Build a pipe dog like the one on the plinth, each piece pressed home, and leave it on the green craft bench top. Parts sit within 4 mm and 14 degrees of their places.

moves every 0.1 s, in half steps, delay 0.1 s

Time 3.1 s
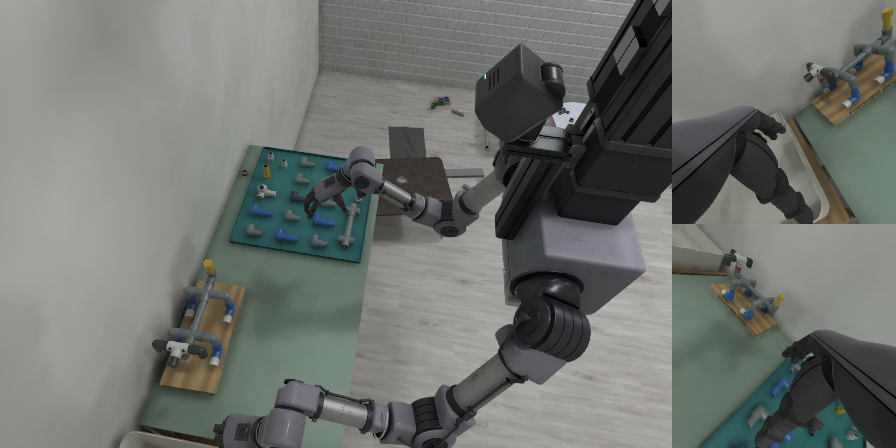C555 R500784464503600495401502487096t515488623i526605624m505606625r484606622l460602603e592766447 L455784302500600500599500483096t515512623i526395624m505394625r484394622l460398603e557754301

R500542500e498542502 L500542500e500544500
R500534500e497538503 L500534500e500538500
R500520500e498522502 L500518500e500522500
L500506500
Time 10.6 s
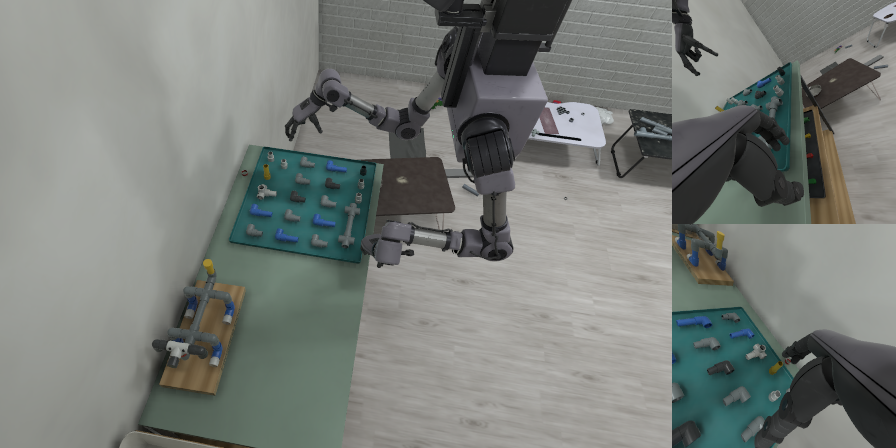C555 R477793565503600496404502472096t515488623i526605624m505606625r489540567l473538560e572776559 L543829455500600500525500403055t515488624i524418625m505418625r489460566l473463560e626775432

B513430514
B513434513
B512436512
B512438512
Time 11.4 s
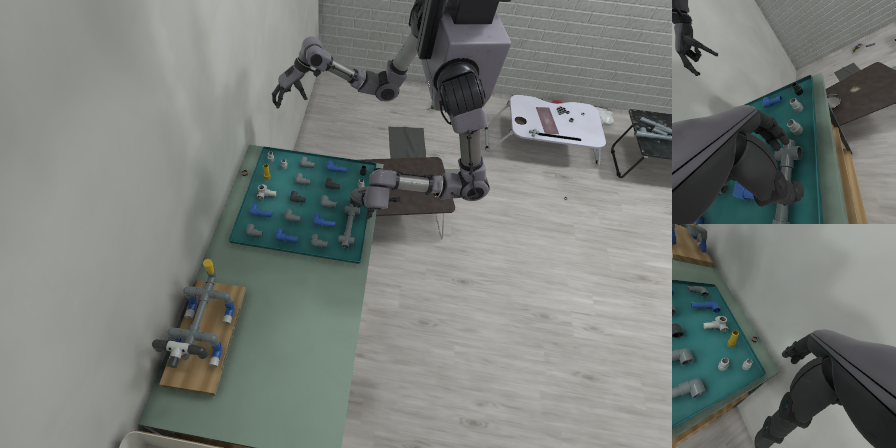C555 R461793612504600496407502464096t515488623i526605624m505606625r489540567l473538560e554776617 L535829507500600500533500406055t515488624i524418625m505418625r489460566l473463560e618775495

B508459508
B507463507
B506469506
B505473505
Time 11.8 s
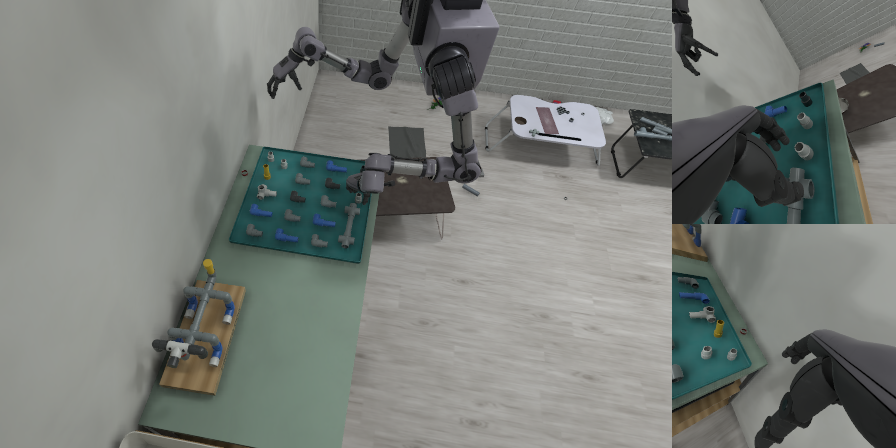C555 R456793624504600496407502462096t515488623i526605624m505606625r489540567l473538560e550776629 L532829520500600500535500406055t515488624i524418625m505418625r489460566l473463560e616775508

B504478504
B503484503
B502490502
hold
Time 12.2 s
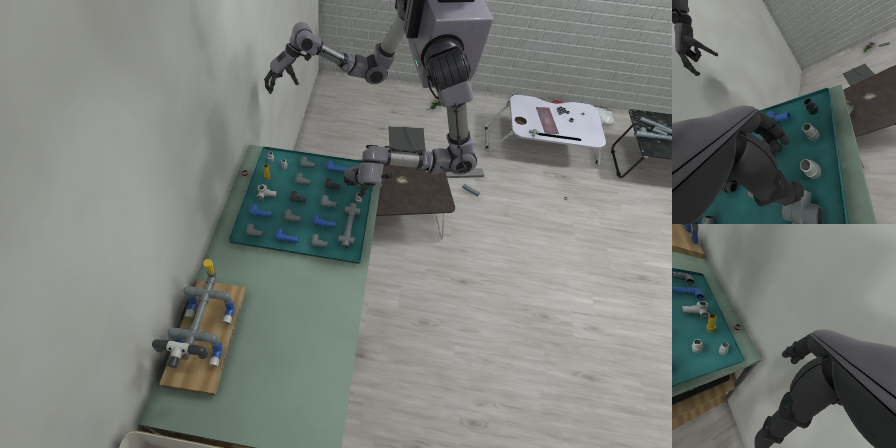C555 R453793631504600496408502461096t515488623i526605624m505606625r489540567l473538560e546776638 L530829528500600500536500407055t515488624i524418625m505418625r489460566l473463560e614775518

hold
hold
Rt500503501i500497501m500497500 L502508500t500497500i500503500m500503500
Rt500506501i499494501m500493500 L504516504t500495500i500505500m500505500
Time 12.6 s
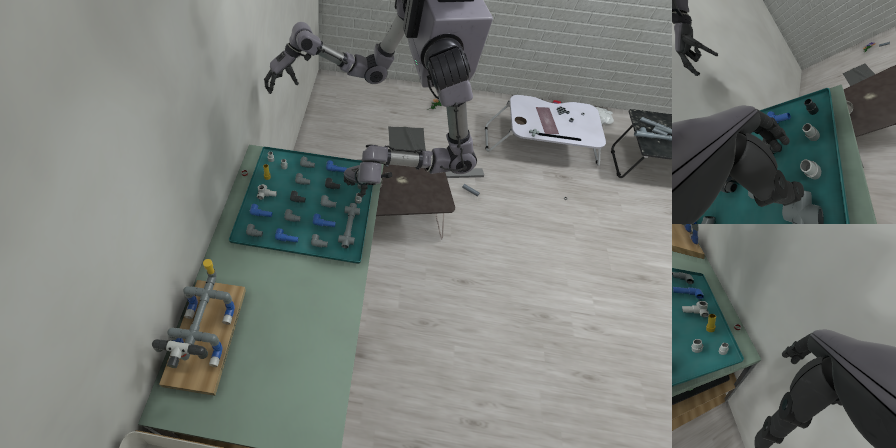C555 R453793631504600496408502461096t515488623i526605624m505606625r489540567l473538560e546776639 L530829528500600500536500407055t515488624i524418625m505418625r489460566l473463560e614775519

Rt500509501i499491501m500490500 L508530506500502500500m500505500
Rt500511501i499490500m500489500 L508540504t500495500i500505500m500505500
Rt500511500i499490500m500489500 L506546502t500496500i500505500m500505500
Rt500511500i499490500m500489500 L504546502t500496500i500505500m500505500
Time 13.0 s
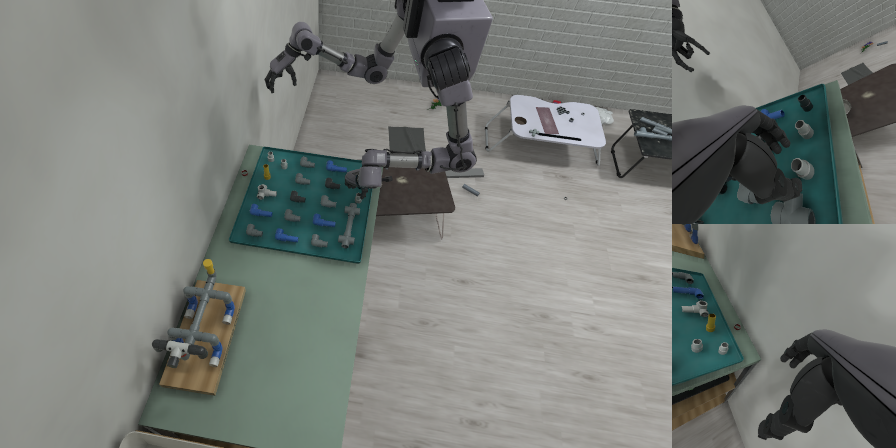C555 R453793631504600496408502461077t515500625i525593626m505593625r489540567l473538560e546776639 L531838529500600500535500406042t515482624i523425625m505425625r489460566l473463560e614775521

Rt500511500i499489500m500489500 L502534502t500496500i500505500m500505500
Rt500503500i500499500m500498500r500500499 L500522502t500496500i500505500m500505500
Rt500510500i500496500m500495500r500500498l500500498 L500510500t500496500i500505500m500505500
Rt500501500i500499500m500498500r500500499l500499500 Lt500496500i500505500m500505500
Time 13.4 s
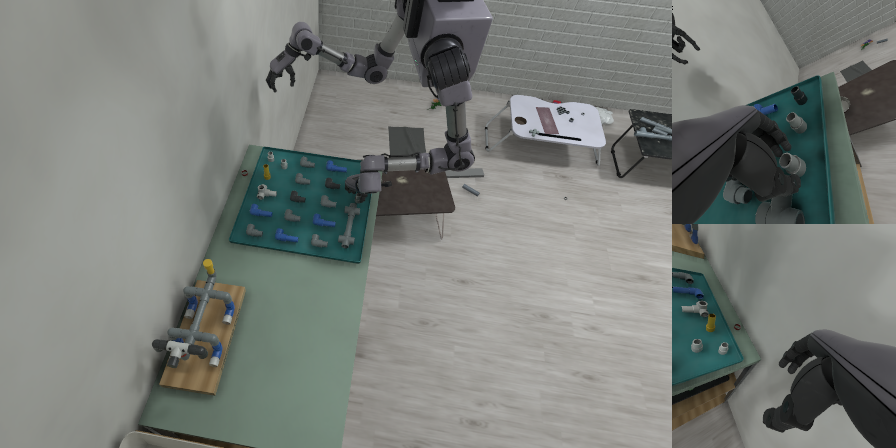C555 R452793631504600496408502461062t515509625i524585626m505585625r489540566l473538560e546776639 L531843529500600500535500406032t515478625i522431625m505430625r489460566l473463560e613776522

Rt500502500i500496500l500500501 Lt500495500i500505500m500505500
Rt500504500m500497500l500500501 Lt500495500i500505500m500505500
R498502494496498500500t500513499i500495500m500493499r500501498l500501498 Lt500495500i500505500m500505500
R499506484492498500500t500501500i500499500m500499500r500500501l500500499 Lt500495500i500505500m500505500
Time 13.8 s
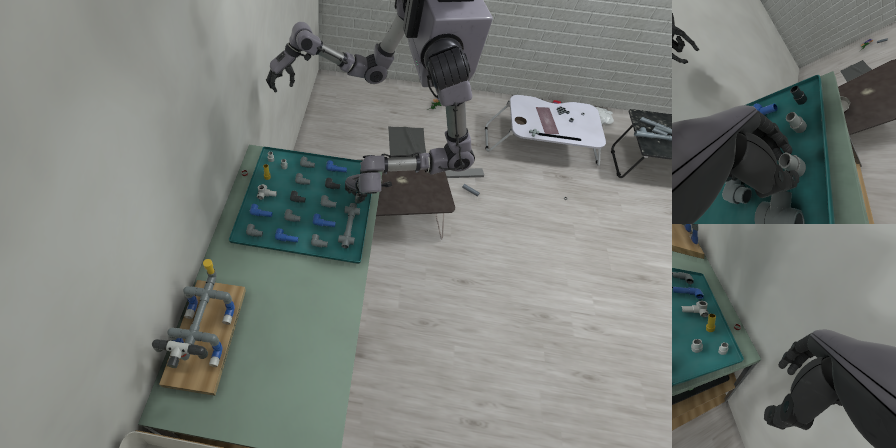C555 R452793631504600496408502461053t515514625i524582626m505581625r489540565l473537560e546776639 L532843529500600500535500406021t515473625i522436625m505437625r489460566l473463560e613776522

R497510472484496499500t500496500m500502500r500500501l500500501 Lt500495500i500505500m500505500
R498514458476494499500l500500501 Lt500498500i499506500m500505500
R499514448468494498500l500500501 L500492500i500502499m500501499
R501514442464494498500 L500478500t501490497i500504498m500503498r500500499l500500499
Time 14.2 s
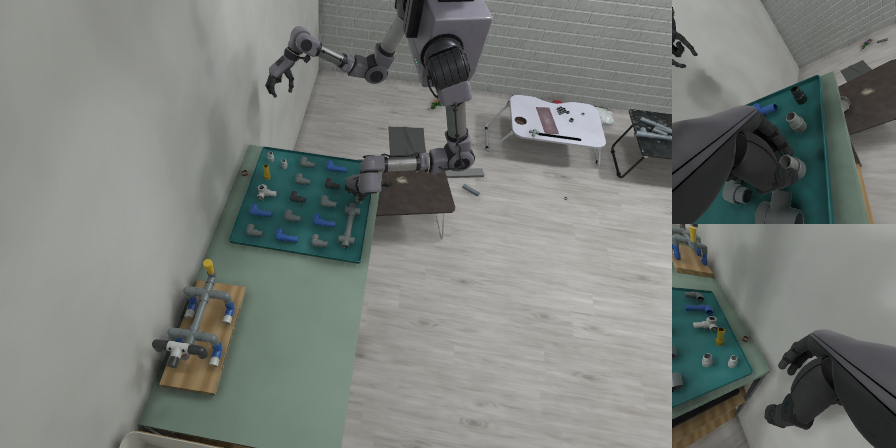C555 R452795621505598480410496458054t515513625i524581626m505582625r489540566l473538559e547776639 L532842529500600500535500406015t515472625i521441626m505441626r489460566l473463560e613776522

R501512440460494496500 L498458500t502480494i499507497m500506497r500500497l500500497
R503508444460494496500 L496440502502500500500t502476491i499510496m500509496
R505502448462496496500 L485434509508494498500t502478492i499511496r500500497
R507500448460498494500 L473434521514486497500i499513496m500511495r500500497l500500498
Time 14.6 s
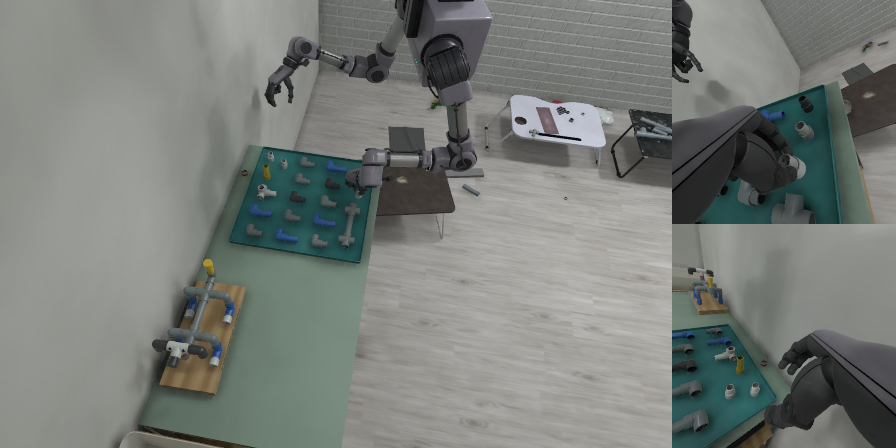C555 R453797608510588453411487456054t515512625i524581626m505582625r489540566l473537560e548776641 L530831530500600502537502407012t515467624i522440625m505441625r489460563l473463557e614775521

R504496452460500492500 L452450536524476495500t502480493l500500498
R504492458462500492500 L433466547534466492500r500500497l500500498
R504488462462502492500 L421474552541462490500r500499497l500500498
R506488462462502492500 L413474556547460488500
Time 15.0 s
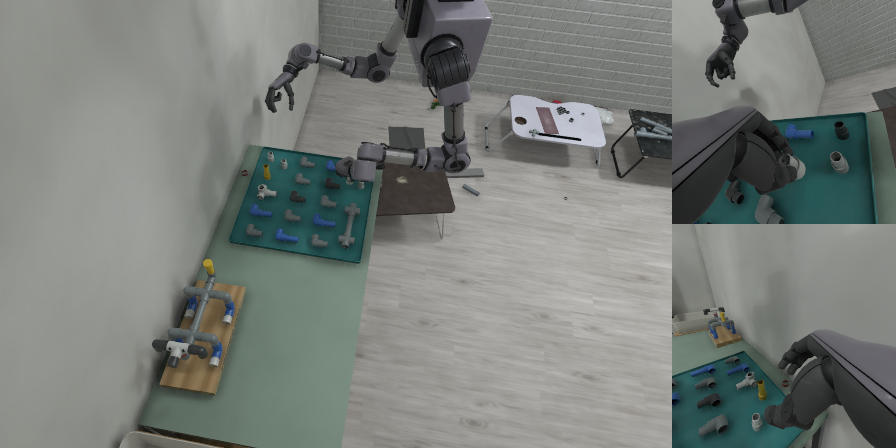C555 R454794597515570430410480461054t515512625i524581626m505582625r489540566l473537560e549776642 L517822540502597525557519420012t515468624i522440626m505441625r489460559l473463554e606778521

R506486468462504490500 L413470554549462487500r500499497l500499498
R505484472463504488500 L413464550549462485500
R503482476463504488500 L414460544551466483500
R501480480465504488500 L414454542553468481500r500499499l500499499
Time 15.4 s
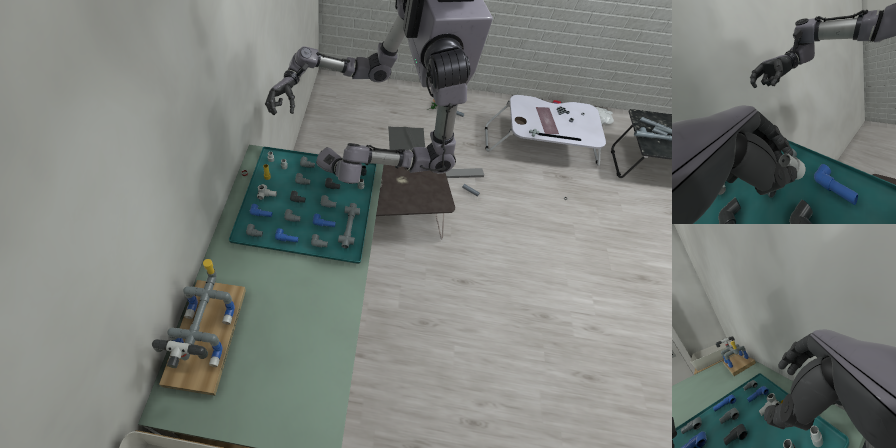C555 R455791591517551416408478468054t515512625i524581626m505582625r489540566l473537560e550777643 L501815551502584554576534445012t515468624i522440626m505441625r488459557l473462553e597779523

R499480484465506488500 L414448536553470481500
R499478488465506486500 L416444534553470479500
R498480492465506486500 L418444528553474479500r500499500l500499499
R498480494465508486500 L419440524555476479500
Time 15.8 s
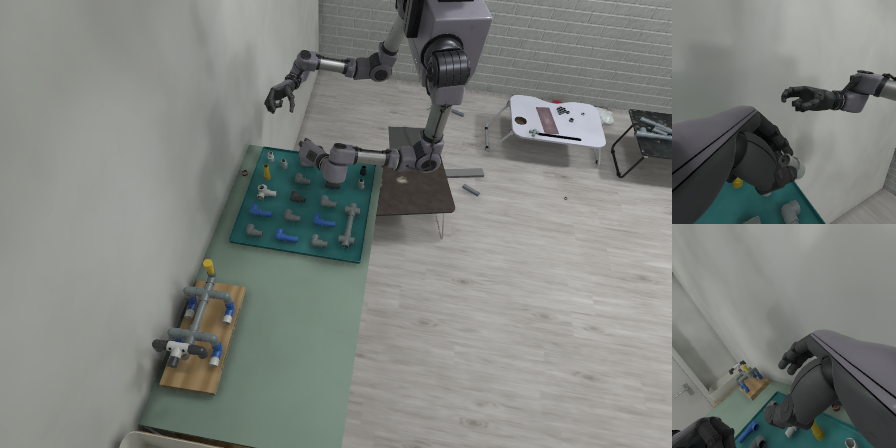C555 R455785587517525405405480478054t515512625i524581626m505582625r489540566l473537560e551777644 L482803560498556583590536477012t515468624i522440626m505441625r488458556l472461552e586780525

R497484490469508486500 L419438518555478477500
R499488486477506489500 L425438514553482477500
R501490478484504493500 L431442508549484481500
R501494474490502495500 L444452503543488482500
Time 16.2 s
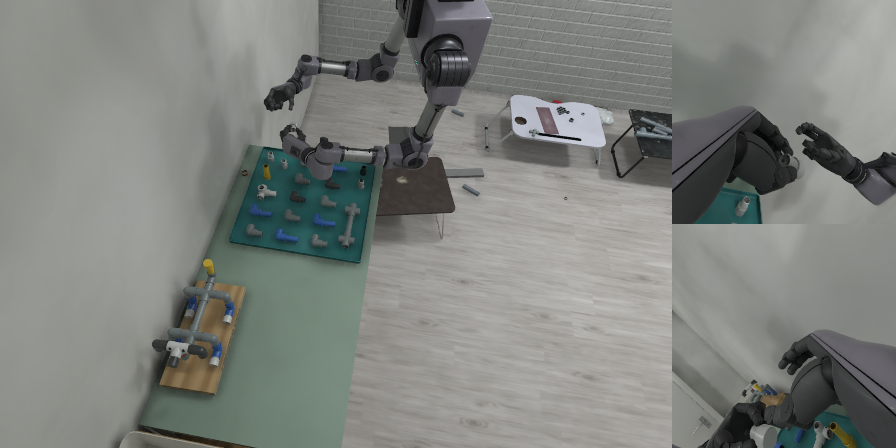C555 R455781584513502401402485487054t515512625i524581626m505582625r489540566l473537560e553778643 L463786564490516598597522506012t515468624i522440626m505441625r488457556l472460551e572779527

R503498476 L462468502531492488500
R501500484 L476480501518496493500
R500500492 L490490501508498496500
hold
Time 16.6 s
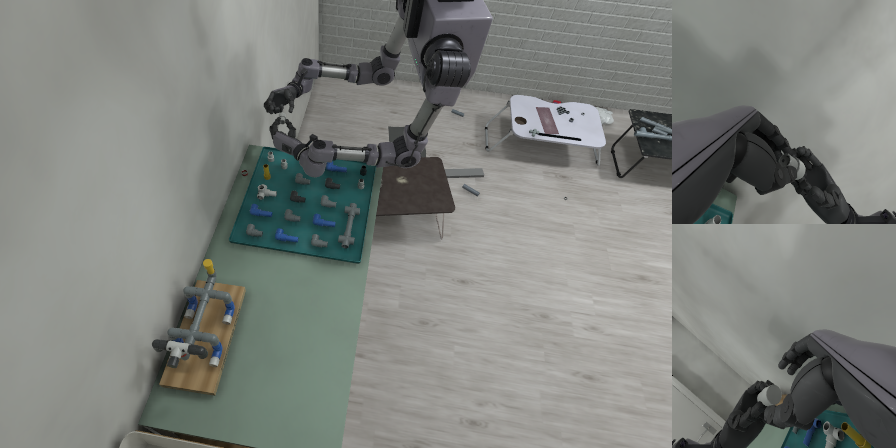C555 R455780580513500401402486487054t515512625i524581626m505582625r489540566l473537560e554778640 L457781564488500599598514512012t515468624i522440626m505441625r488457556l472460551e568779528

hold
hold
R500500498t500502500i500498500m500498500
R502500492498502500500t500505500i500495500m500495500
R503502484496502500500t500505500
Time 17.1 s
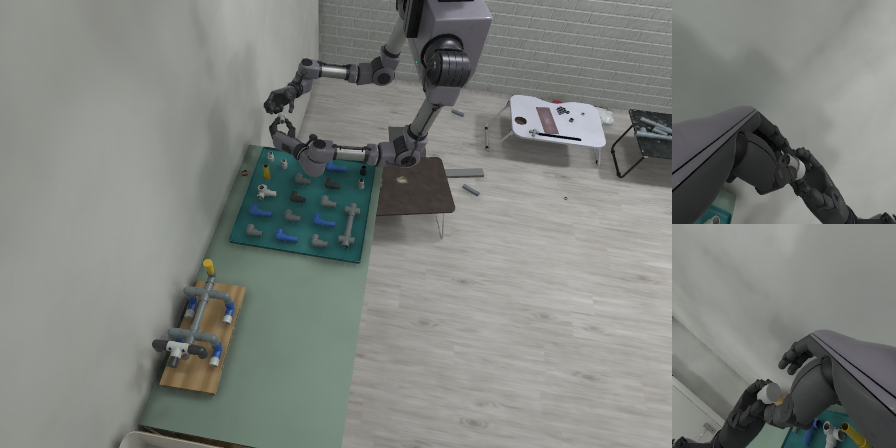C555 R455780580513500401402486487054t515512625i524581626m505582625r489540566l473537560e554778639 L457780564487500599598514513012t515468624i522440626m505441625r488457556l472460551e568779528

R505502478496504500500t500505500i500495500m500495500
R503502476496504500500t500504500i499494500m500495500
R505502478496504500500t500504500i499494500m500495500
R503502484t500504500i499494500m500495500
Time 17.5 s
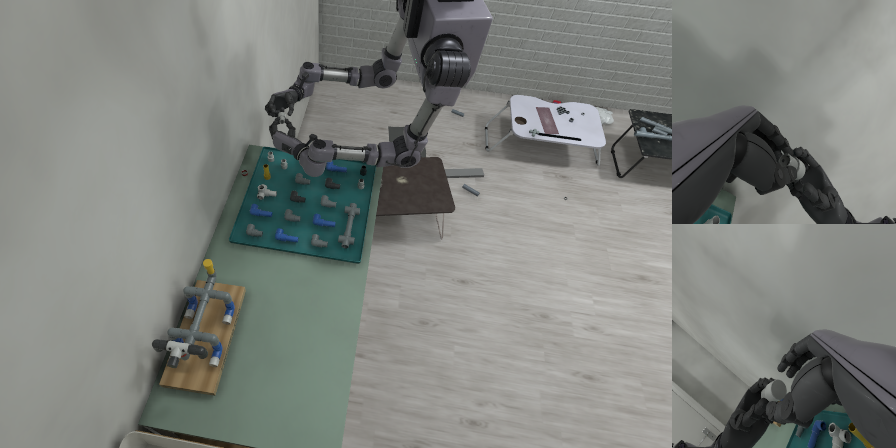C555 R456781576510498401401486490042t515518625i523575626m505575625r489540566l473537560e555778635 L457780564487500599598514513012t515468624i522440626m505441625r488457556l472460551e568779528

R503502490498502500500t500504500i499494500m500495500
Rt500505500i499493500m500495500
Rt500505500i499493500m500495500
Rt500505500i499493500m500495500
